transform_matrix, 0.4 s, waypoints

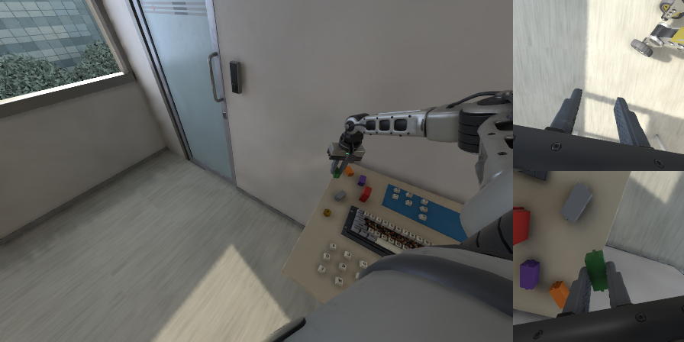R 423 -537 68, 0 0 -100, 49 87 0, 21. L 299 380 259, 0 0 -100, -94 -35 0, 44. Base. Head -25 45. Camera 114 -34 557, 64 -30 -71, -42 -91 0
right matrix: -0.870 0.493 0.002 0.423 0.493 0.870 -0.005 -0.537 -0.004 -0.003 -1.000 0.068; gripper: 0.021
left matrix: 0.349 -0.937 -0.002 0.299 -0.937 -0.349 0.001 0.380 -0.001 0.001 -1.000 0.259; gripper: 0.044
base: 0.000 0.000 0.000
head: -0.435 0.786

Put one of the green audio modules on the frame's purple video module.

right matrix: -0.996 -0.086 0.006 0.466 -0.086 0.996 -0.004 -0.480 -0.006 -0.005 -1.000 0.118; gripper: 0.000
left matrix: 0.349 -0.937 -0.001 0.299 -0.937 -0.349 0.000 0.380 -0.001 0.001 -1.000 0.259
head: -0.434 0.785
